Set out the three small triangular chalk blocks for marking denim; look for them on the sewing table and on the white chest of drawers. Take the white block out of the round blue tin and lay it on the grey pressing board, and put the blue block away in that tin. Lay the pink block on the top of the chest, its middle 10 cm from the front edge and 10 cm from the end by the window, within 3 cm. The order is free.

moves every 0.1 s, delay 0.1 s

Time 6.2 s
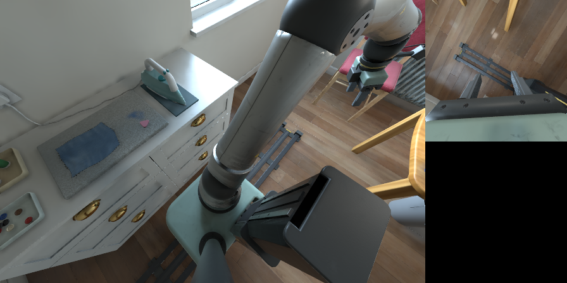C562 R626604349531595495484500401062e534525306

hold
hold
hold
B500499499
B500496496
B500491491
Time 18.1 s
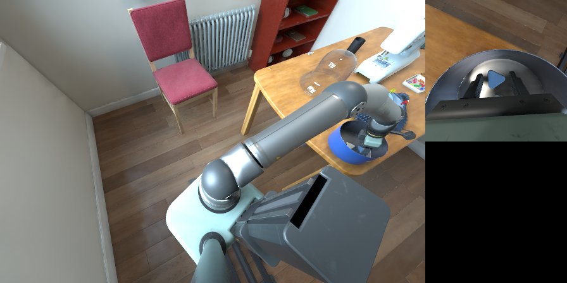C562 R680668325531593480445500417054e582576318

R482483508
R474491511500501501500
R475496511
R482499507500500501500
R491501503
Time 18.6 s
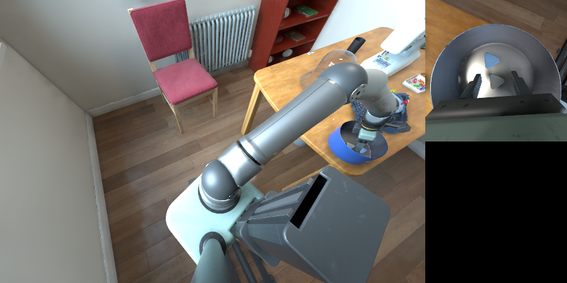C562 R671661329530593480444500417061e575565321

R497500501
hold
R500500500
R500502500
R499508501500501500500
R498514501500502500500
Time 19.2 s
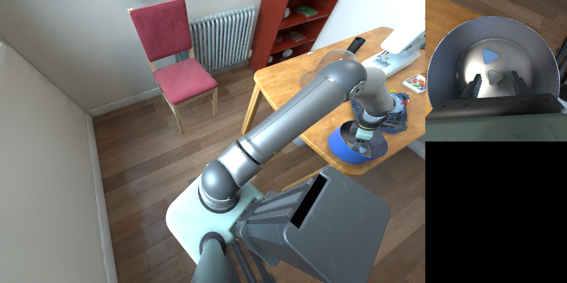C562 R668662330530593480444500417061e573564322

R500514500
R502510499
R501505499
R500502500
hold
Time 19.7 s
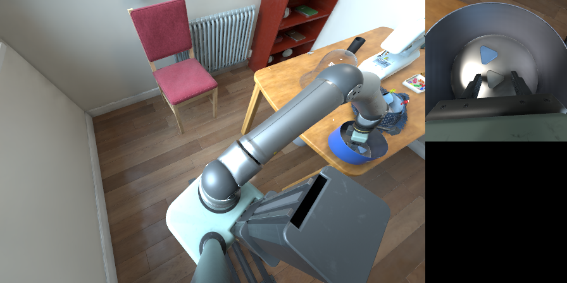C562 R668667330529593479443500418061e575567323

R500500500501500500460
R500500500501500500460
R500501500500500500460
R500501500499500500490
R500501500500500500490
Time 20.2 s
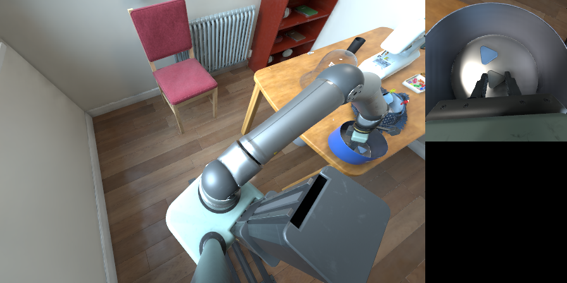C562 R668667330529593480443500418035e575567323

R500501500500500500490
hold
hold
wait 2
R500488500
R499473500
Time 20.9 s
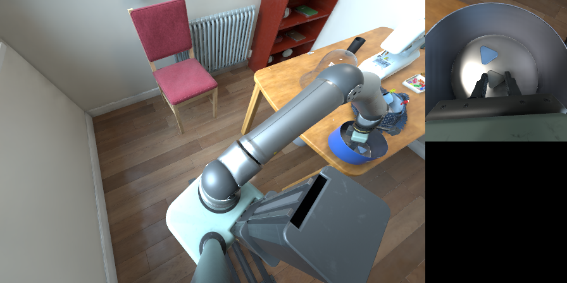C562 R668667330529593480443500418035e575567323

R496459502
R493453505
R486451509500496501500
R480455514500492501500
R473460518500489501500
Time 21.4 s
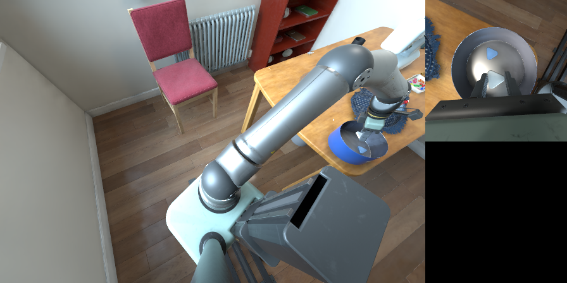C562 R663643333530593481447500415035e567555320

R469465521500488501500
R466469523500487501500
R464472524500487501500
R463472524500487501500
R463472525500487501500
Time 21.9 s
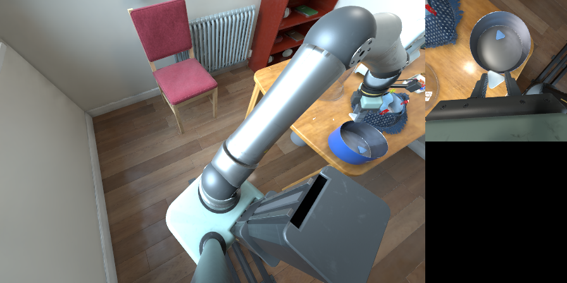C562 R645625345533594489469500405035e551538316

R463472525500487501500
R463472525500488502500
R463472524500488502500
R463473524500487501500
R463473524500487501500
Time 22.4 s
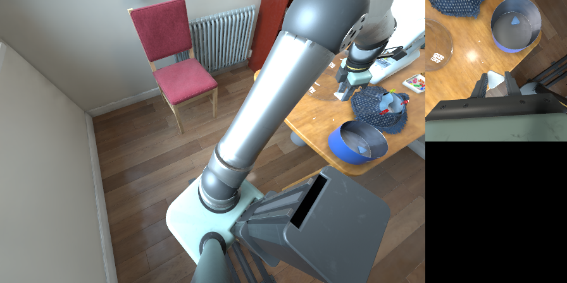C562 R626611358533594496491499400035e536528310

R465474523500488501500
R471477520501490501500
R477483515501492501500
R487491509
R496497503500499500500
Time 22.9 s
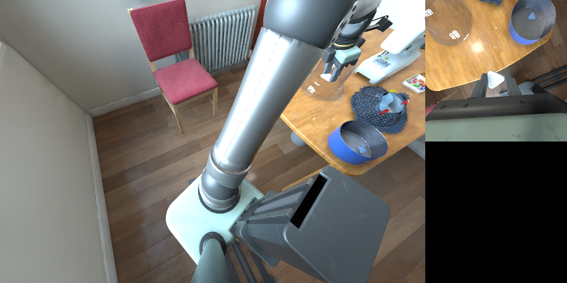C562 R608597370531595504513500401035e527523305

R501500500
hold
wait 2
B499500501
B498501504
B496502507
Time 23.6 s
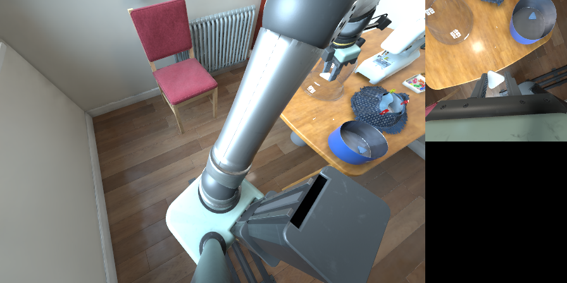C562 R608597370531595504513500401035e527523305

B493502511
B490503515
B488505520
B485506523
B483507526
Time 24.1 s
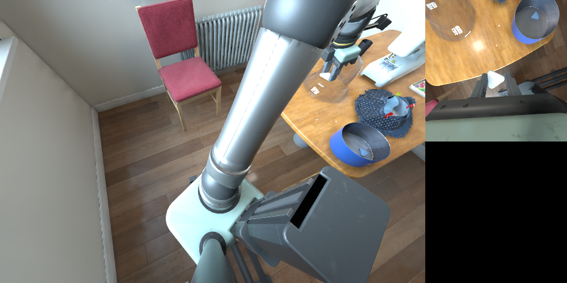C562 R608597370531595504513500401035e526523305

B480509530
B478510534
B475512537
B472514540
B470517543
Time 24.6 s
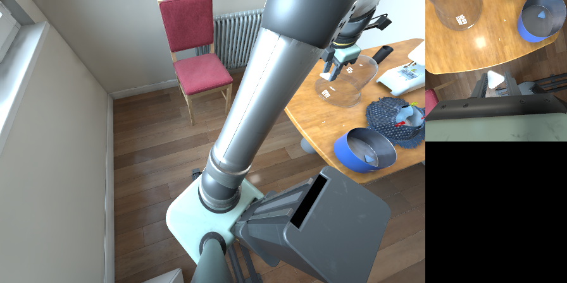C562 R608597370532595504513500401035e527523305

B468520546
B465523549
B463526552
B461529554
B460533556
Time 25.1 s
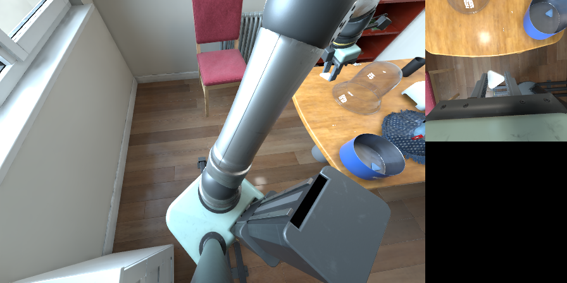C562 R608597370532595504513500401035e526523305

B459538558
B458542561
B458546563
B459550564
B460553564
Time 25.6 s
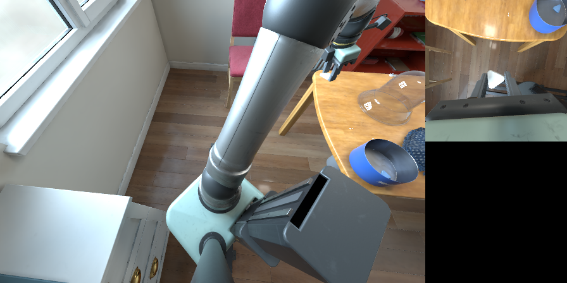C562 R608597370532595504513500401035e525523302

B461557565
B464561567
B467563568
B469566568
B473568567
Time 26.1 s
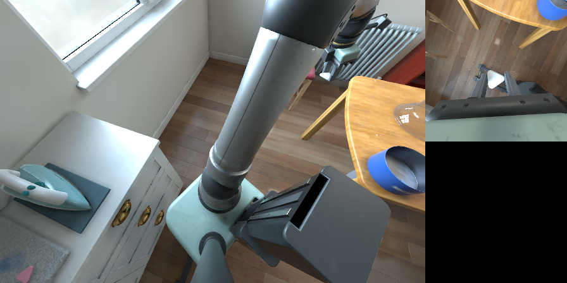C562 R608597370532595504513500401035e527523305

B476569567
B480570568
B485570567
B488569566
B492569565
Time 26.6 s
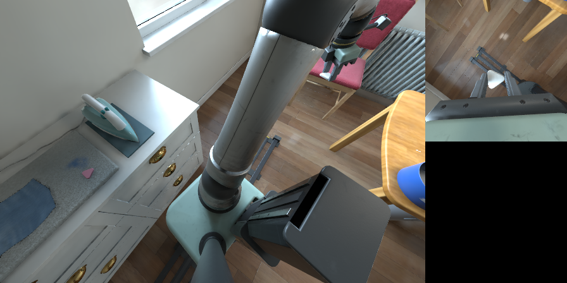C562 R608597370532595504513500401035e527523305

B495567564
B498564563
B503561561
B506558559
B507555557
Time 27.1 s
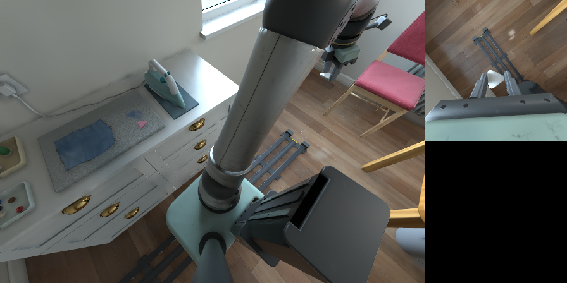C562 R608597370532595504513500401035e527523305

B509551555
B511547553
B511543550
B512540547
B513536545
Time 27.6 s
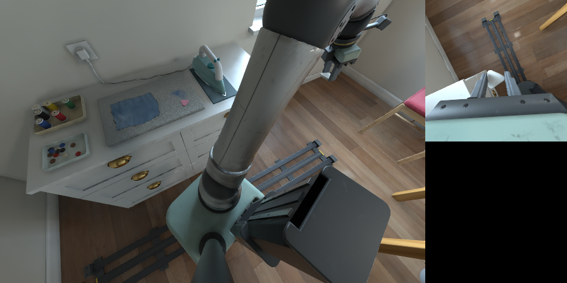C562 R608597370532595504513500401035e524523304

B513532542
B513528538
B512525534
B510522531
B510518528
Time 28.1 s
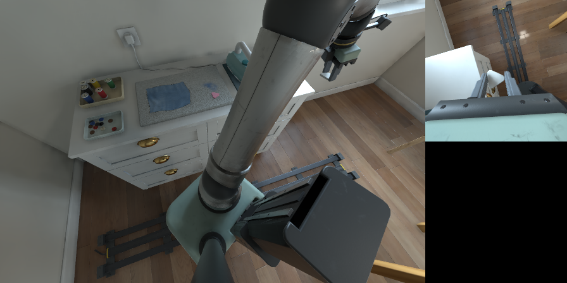C562 R608597370532595504513500401035e527523305

B510515525
B507513521
B506510517
B505507513
B503505509
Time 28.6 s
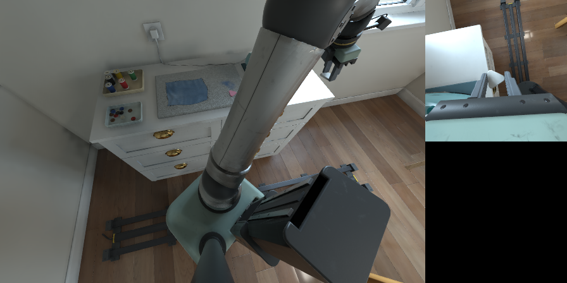C562 R608597370532595504513500401035e526523305

B502503505
hold
hold
hold
hold
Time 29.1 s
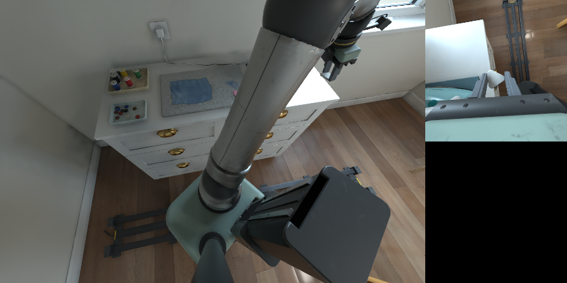C562 R608597370531595504513500401035e526523305

R487500504500498500500
R473501508500495500500
R460500511500493499500
R453501513500493500500
R450501514500492500500
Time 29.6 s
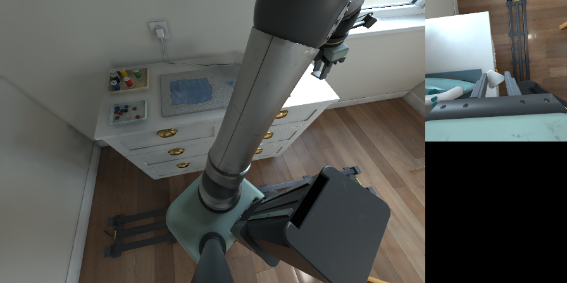C562 R597597373532595507519500402035e522521302

R449501515500492500500
R449502515500492500500
R449504515500491500500
R451506514500491500500
R451509514500492500500
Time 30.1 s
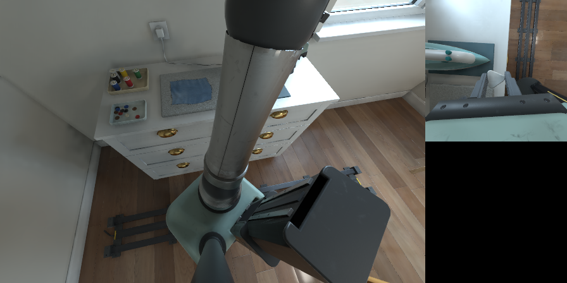C562 R569598382531594512535500406035e513518296

R451512514500492500500
R451514514500492500500
R452517514500492500500
R453520514500491500500
R454522513501491500500
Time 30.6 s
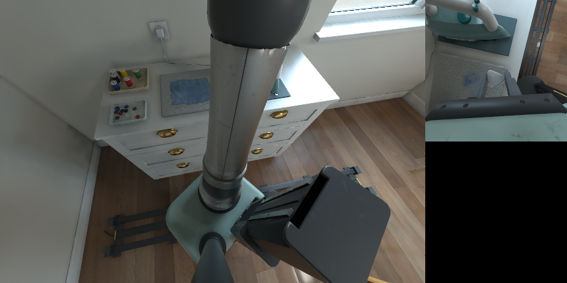C562 R544604389530594516548500412035e509518297

R455525513501492500500
R458529512500492500500
R463533511500492500500
R470537508500495500500
R478538506500498500500
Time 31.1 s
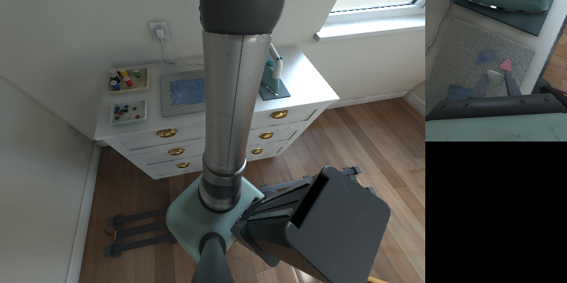C562 R517621397527594521562500422035e505520306

R487534504
R494528502
R497521500
R499513500e503503508
R500506500
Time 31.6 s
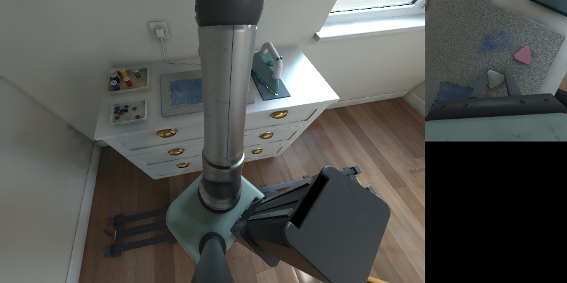C562 R510638399527594522564500423035e503525317

hold
hold
R500501500500500500519
R500500500
hold
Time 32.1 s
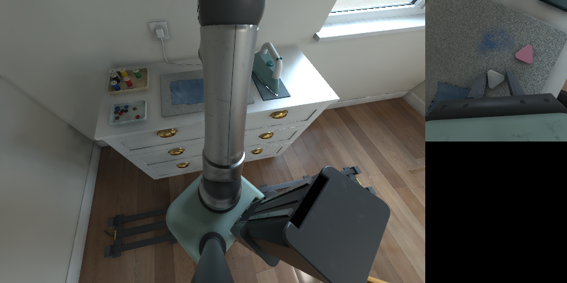C562 R510639399526594522564500423054e504525318

R501499500
hold
hold
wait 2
R501490499
R505481498500500500507
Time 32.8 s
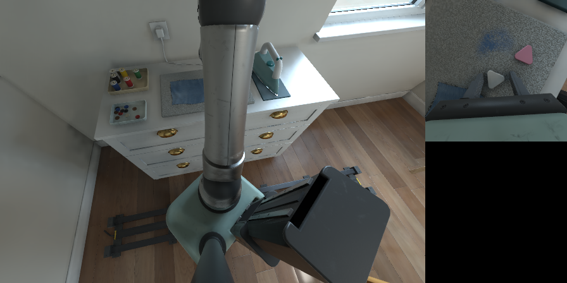C562 R511639399526594522564500423054e504525318

R516480495
R526485493
R530491491
R529497491499500500500
R523501493
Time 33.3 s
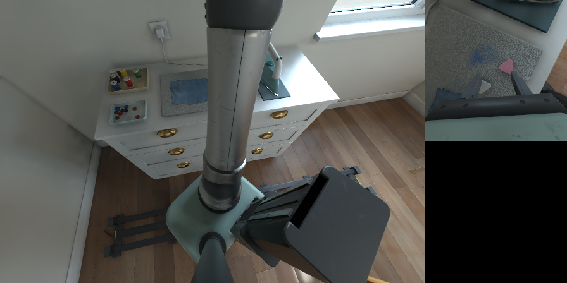C562 R520631396526594522564500423061e507522310

R515500495
R507500498
hold
R501500500
hold
